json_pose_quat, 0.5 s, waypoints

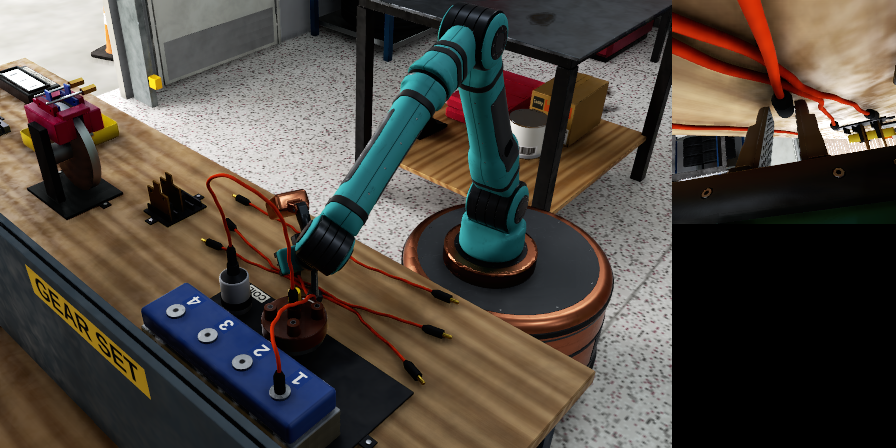R 715 239 20, 2 -72 -69, 100 3 0, 22. Camera 1065 1336 929, -30 -76 -58, -93 38 -1
{"arm": {"position": [0.715, 0.239, 0.020], "rotation": [0.281, 0.640, 0.661, -0.272], "gripper": 0.022}}

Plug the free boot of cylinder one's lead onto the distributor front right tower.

{"arm": {"position": [0.693, 0.249, 0.018], "rotation": [0.311, 0.592, 0.695, -0.265]}}
